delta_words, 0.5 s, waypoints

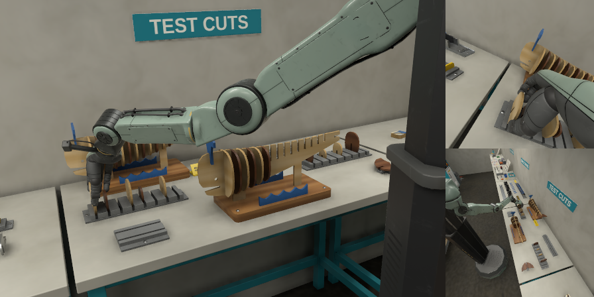R -385 437 995, -22 98 -2, -33 -5 94, 62, tips 19 16 149, 27 102 150, 5 91 149, -16 92 146. Base. Camera 1307, -2 31 95, 100 5 0

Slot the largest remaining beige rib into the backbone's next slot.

R up 15 away 1 tipaway 0 close 16t503524496i500477498m500497500r500499500
